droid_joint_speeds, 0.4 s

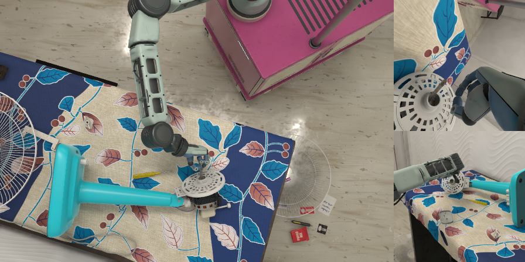R joints 6 63 80 80 -7 57 -160, 775 467 123, 11 88 -45, -96 -2 -28, 0, tips 15 31 90, 17 46 92, 6 38 52, -8 35 47, -18 35 43. Camera 784 449 1352, -4 -9 -100, -88 47 0

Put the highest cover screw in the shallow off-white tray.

[0.12, -0.06, 0.03, 0.11, 0.05, -0.02, 0.08, 1.00, 0.000, 0.000, 0.000, 0.000, 0.000, 0.000, 0.000, 0.000, 0.000, 0.000, 0.000, 0.000, 0.000, 0.000, 0.000]
